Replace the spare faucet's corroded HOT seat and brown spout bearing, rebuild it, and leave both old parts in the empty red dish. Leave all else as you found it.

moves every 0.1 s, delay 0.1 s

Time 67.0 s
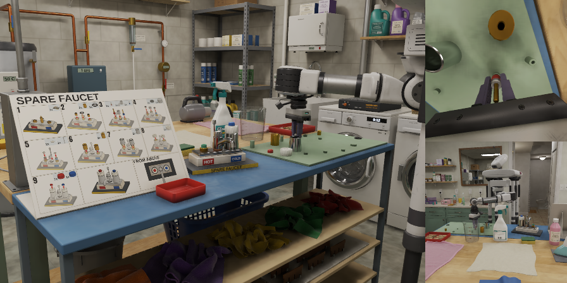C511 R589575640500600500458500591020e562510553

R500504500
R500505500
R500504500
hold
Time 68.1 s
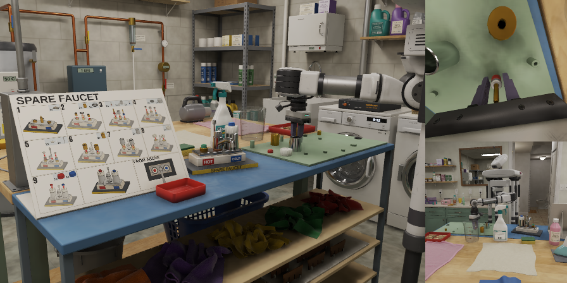C511 R589577640500600500458500591032e562511553

R500496500
R500489500
R500477500
R500463499
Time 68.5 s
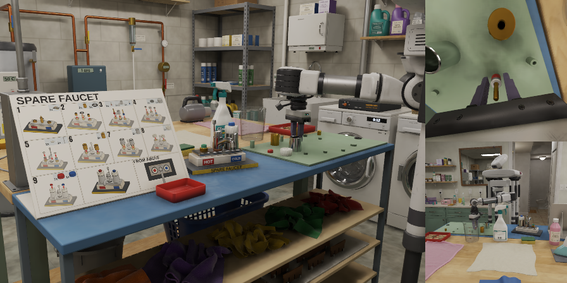C511 R589575640500600500458500591032e562510553

R496457496
R488461489
R478471481
R468483472
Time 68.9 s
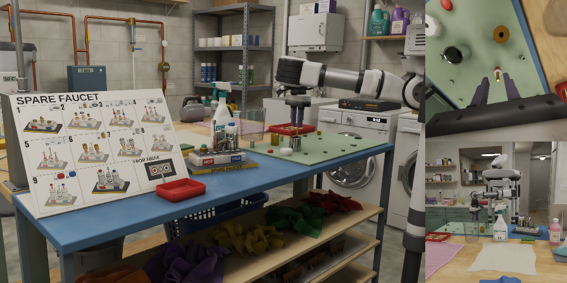C511 R587559638500600500458500591032e562501550

R461490466e491501460
R459491464
R460491465
R460492465
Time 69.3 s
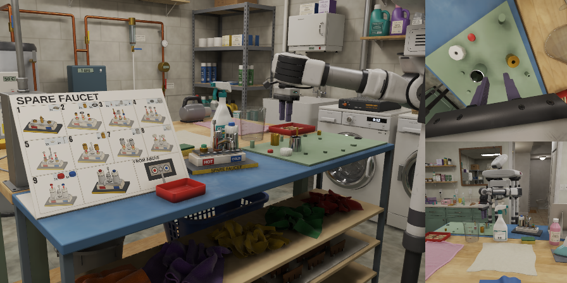C511 R571552624500600501458500591032e559500534

R459492465
R459492465
R460492465
R460491465
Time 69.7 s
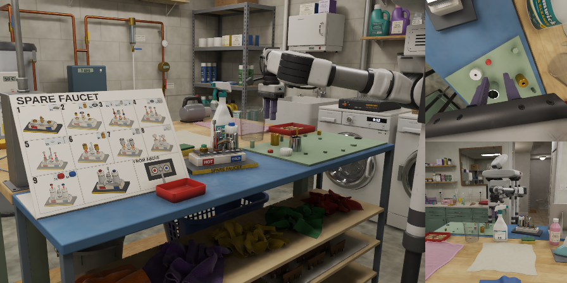C511 R554549609500600501458500591032e558499518

R460491465
R459491465
R459492465
R460492465
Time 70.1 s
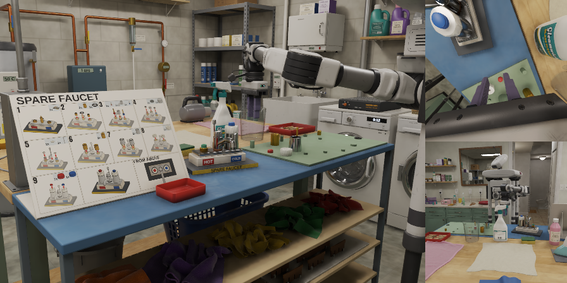C511 R536545593500600500458500591032e560499506

R460491465
R459491465
R459491465
R460492465
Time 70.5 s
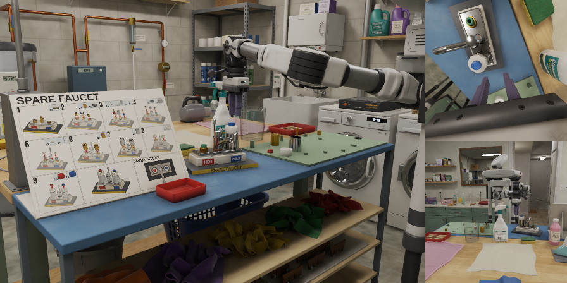C511 R518541578500600500458500591032e562498499

R461495466
R464500468
R471515475
R480534483
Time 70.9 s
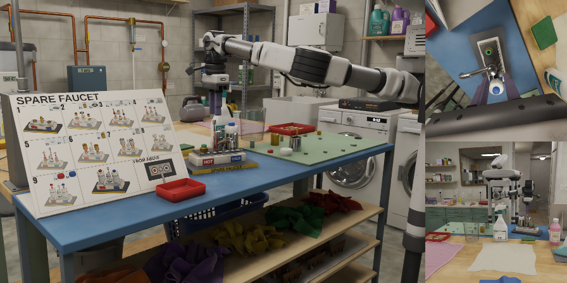C511 R501539563500600500458500591032e562497498

R486546489
R491549493
R495541496
R498528498
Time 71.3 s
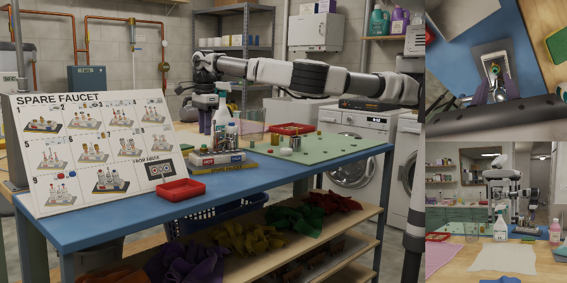C511 R494557557500600500458500591032e561506496

R499515500
R500506500
hold
R500500500
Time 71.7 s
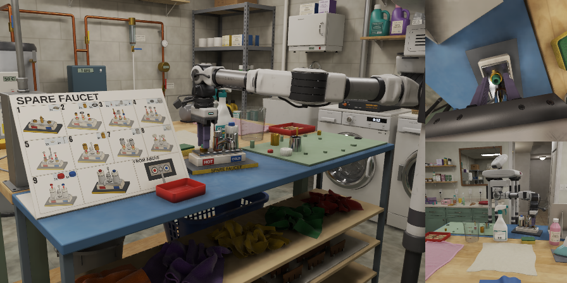C511 R494565556500600500458500591032e561510496

hold
R500500501500500500468
hold
hold
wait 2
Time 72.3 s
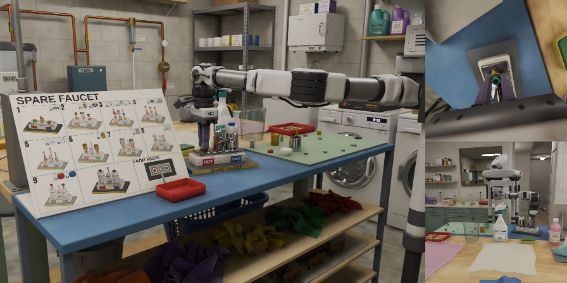C511 R494565556500600500458500591018e561510496

hold
R500496500
R500490500
R500481499
R500470497
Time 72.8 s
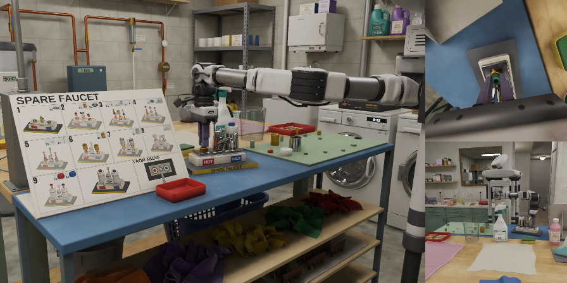C511 R494563556500600500458500591017e561509496

R499471488500498500500
R496484474500496500500
R494497461500494500500
R493504454500493500500
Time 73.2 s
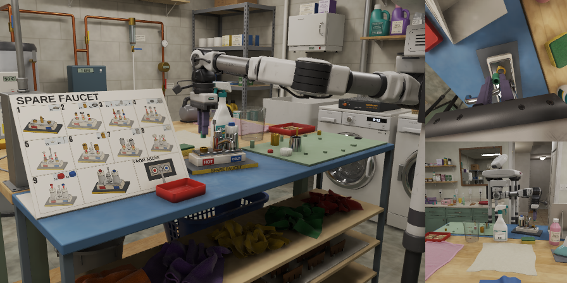C511 R493553551500600500456500590017e563504493

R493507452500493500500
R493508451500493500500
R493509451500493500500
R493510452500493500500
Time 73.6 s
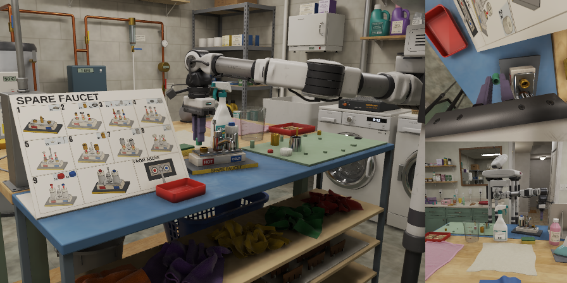C511 R490555530500600500447500585017e567505482

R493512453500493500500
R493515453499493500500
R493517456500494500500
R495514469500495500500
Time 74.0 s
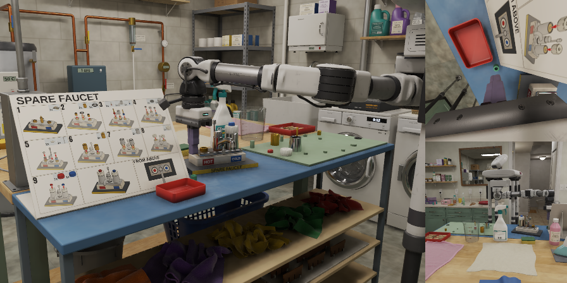C511 R487561509500600500438500578000e571508475

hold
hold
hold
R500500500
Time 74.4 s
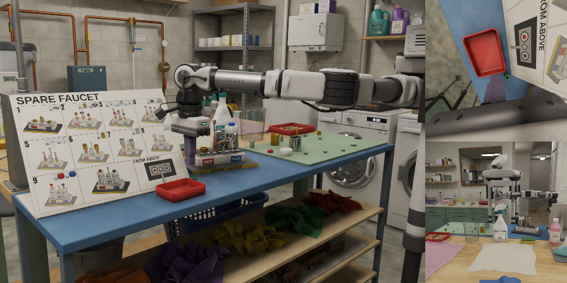C511 R486564501500600500435500576000e572510473

R500501500500501500526
R501502502499503501500
R502503504498506502500
R503504505498510503500
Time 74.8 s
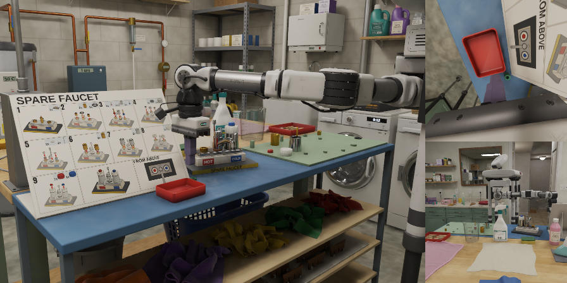C511 R486565502499600499436500577000e572510473

R503506507497513504500
R504507507497514505500
R504507508498515505500
R504507508498515505500
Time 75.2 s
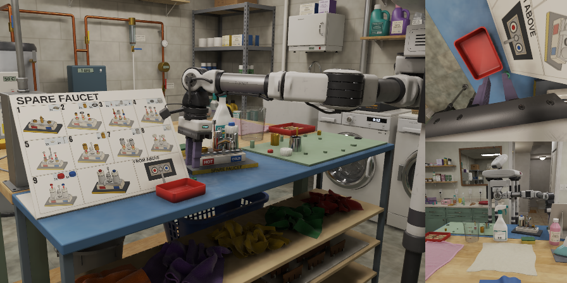C511 R487567504493600496451500587026e574510470

R503507508498514505500
R503506509498514505500
R503506508498514505500
R504507508499514506500
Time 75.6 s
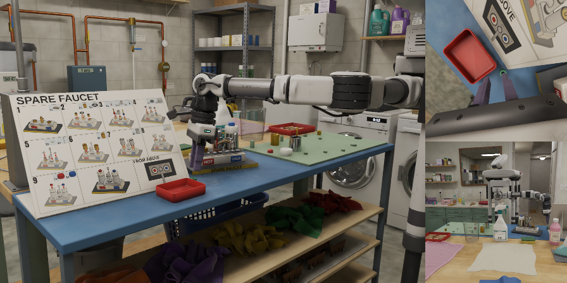C511 R488570508484599495471500596026e577512466

R503506508500513505500
R502504506500510504500
R502503504500506502500
hold
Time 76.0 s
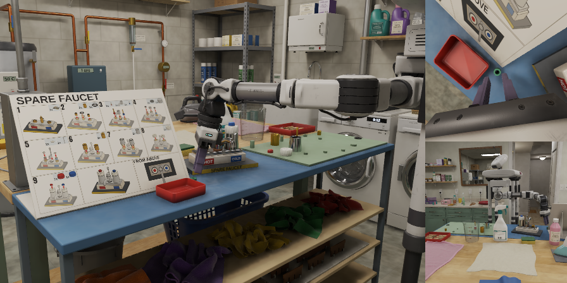C511 R490572511476597498490500599026e580513463

R500500501
hold
hold
R499504499
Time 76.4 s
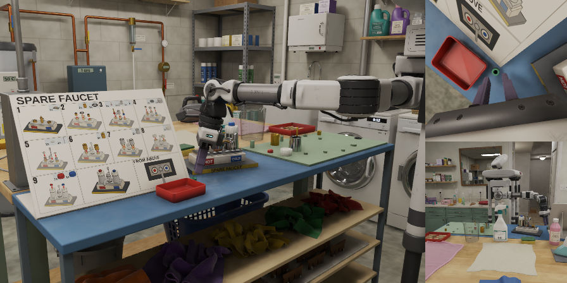C511 R490573512476597498492500600026e580513462

R497508499
R496512500
R496513500
R497512500
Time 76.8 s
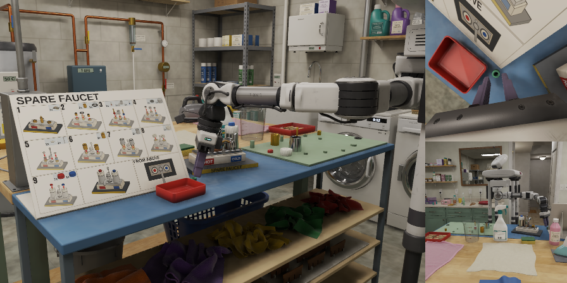C511 R489576512476597498492500600026e580515463

R498510500
hold
R499501500
hold
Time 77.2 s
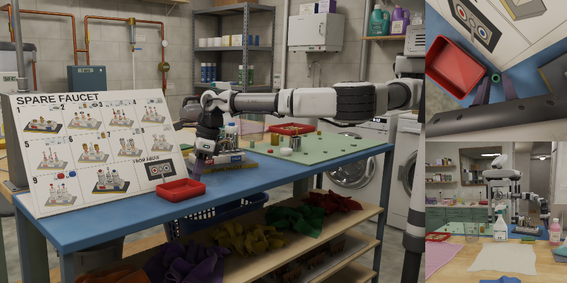C511 R488580512476597498491500600026e579517464

hold
R500500500499500501474
hold
R500500500500500500500
hold
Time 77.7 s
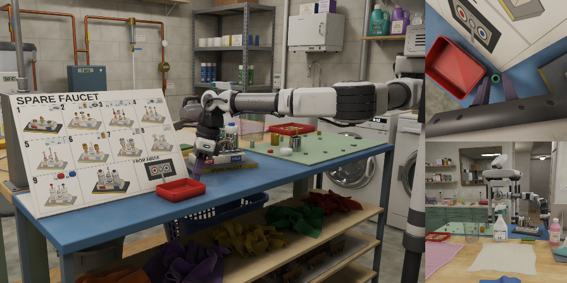C511 R488580512475597497491501600026e579517464

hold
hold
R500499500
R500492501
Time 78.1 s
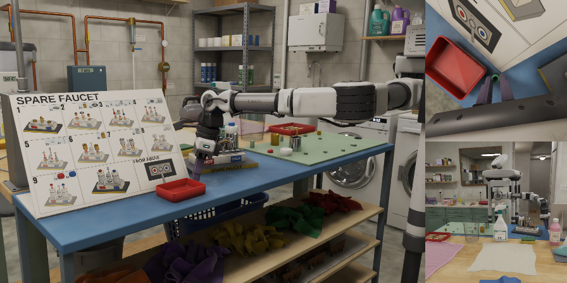C511 R488580512475597498491500600017e579517464

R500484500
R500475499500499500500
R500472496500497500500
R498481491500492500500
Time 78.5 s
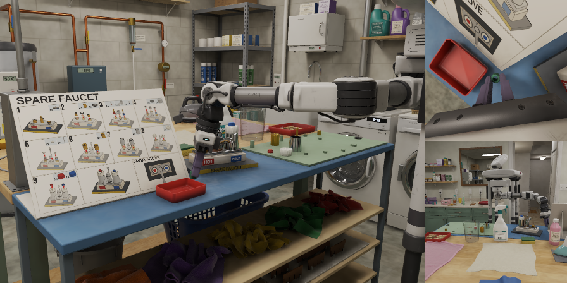C511 R488573511475597498491500600018e579513464

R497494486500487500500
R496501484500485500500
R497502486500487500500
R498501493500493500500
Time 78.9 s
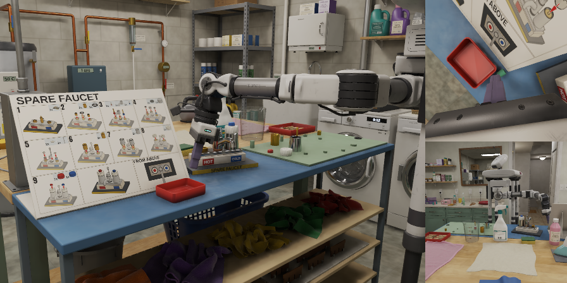C511 R487569506476597494474500597000e579510463

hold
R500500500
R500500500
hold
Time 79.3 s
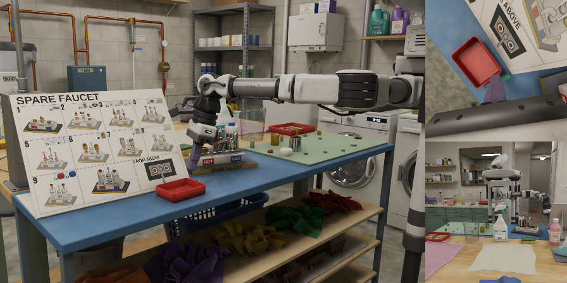C511 R486569504476597492468500595000e579510464

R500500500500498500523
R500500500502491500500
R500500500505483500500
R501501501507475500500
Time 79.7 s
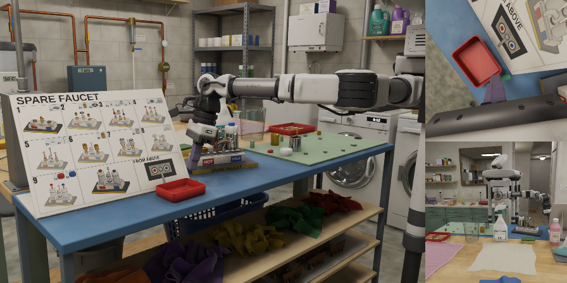C511 R486569504477597492463499593000e579510464

R501501502508469500500
R500502503508463500500
R501503504509459500500
R501503505509457500500
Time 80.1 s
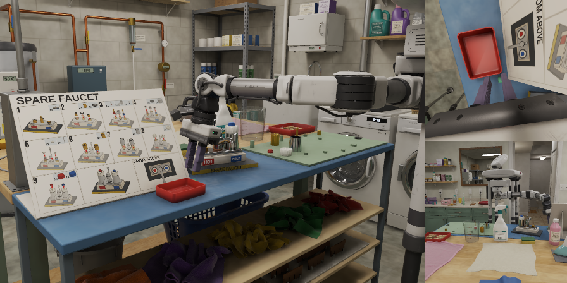C511 R486569505480598493426490566023e578511465

R501504506509456500500
R501505508508456499500
R501505508507457499500e494508507
R501504509506461499500
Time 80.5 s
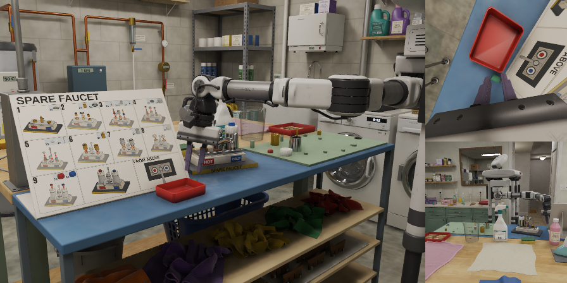C511 R487571508485599495401485505023e576513467

R501505508506465500500
R500505507504471500500
R500504506503478499500
R500502504502488499500
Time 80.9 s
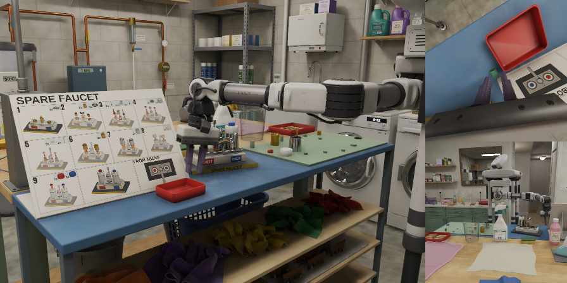C511 R487573511488599496412488453023e574516470

hold
hold
hold
R501501500
R502503499
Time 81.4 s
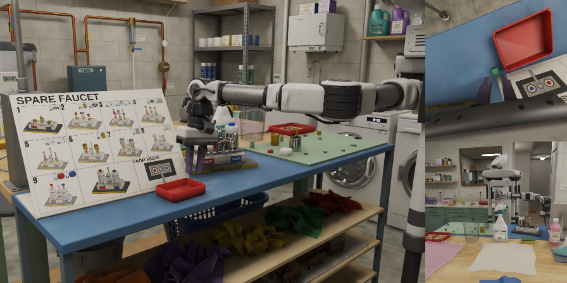C511 R487574512490599497418489444023e573517471

R502505499
R500506500
R499506500500501501500
R499505500
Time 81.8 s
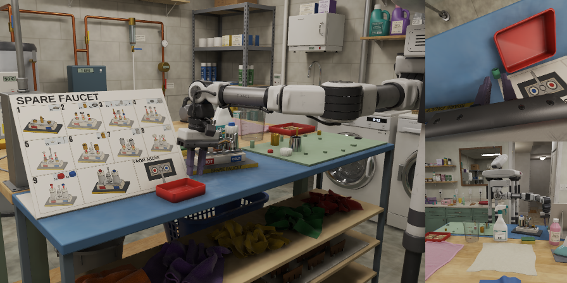C511 R488576512490599497418489444023e574517470

R500505500500500500500
R500506500
R499506500
R499505500
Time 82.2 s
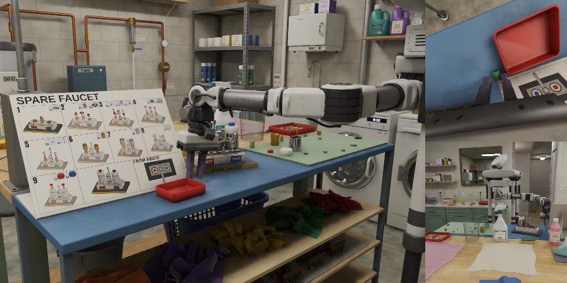C511 R488578512489599497417489445023e574519470

R499505500
R499505499
R499505500
R500505500
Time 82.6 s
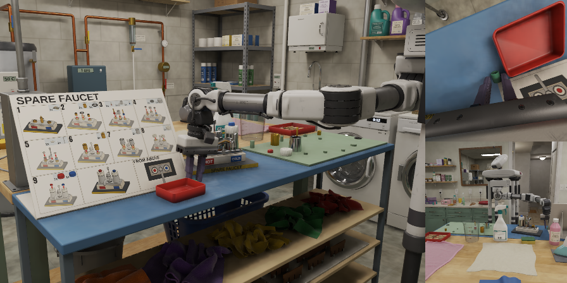C511 R487580512489599497417489445023e574520471

R500503500
hold
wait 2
R500501500
R500501500500500500490
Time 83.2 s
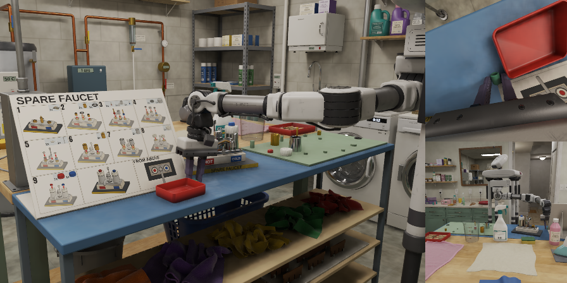C511 R487582512489599497417489445023e574520471

R500501500
hold
hold
hold
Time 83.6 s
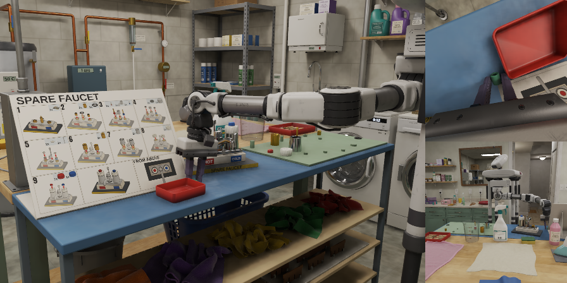C511 R487582512489599497417489445019e574521471

hold
hold
R500496500
R501492500
R502486501
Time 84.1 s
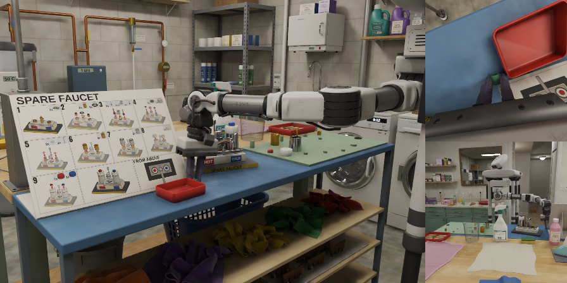C511 R487581512489599497417489445017e574520471

R502483501
R502482500
R502485499500501500500
R500490496499507499500
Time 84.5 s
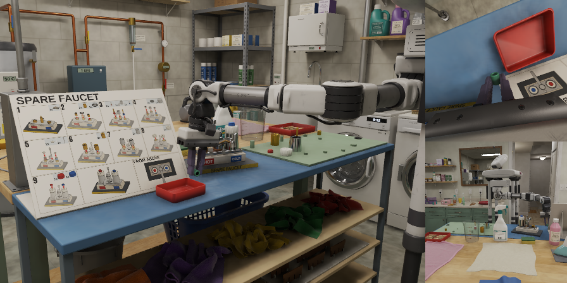C511 R488574512489599497417489445017e574517470

R498494492498514498500
R498497488498521497500
R498499485499525497500
R497499484499529497500
